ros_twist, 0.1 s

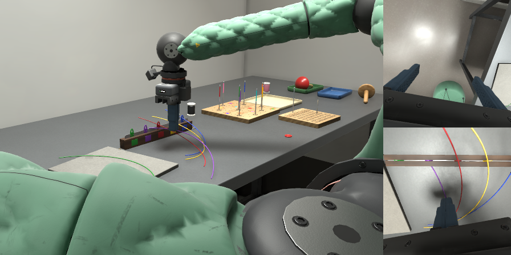R 841 -322 56, 0 0 -100, 30 -95 0, 0. L 876 235 170, 0 0 -100, 0 -100 0, 110. Camera -43 476 398, 69 -67 -28, -70 -72 1

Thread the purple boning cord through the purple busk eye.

right_twist: {linear: {x: 0.012, y: 0.013, z: -0.005}, angular: {x: 0.00, y: 0.00, z: 0.00}}
right_gripper: {position: 0.000}
left_twist: {linear: {x: 0.004, y: 0.001, z: -0.003}, angular: {x: 0.00, y: 0.00, z: 0.00}}
left_gripper: {position: 0.110}
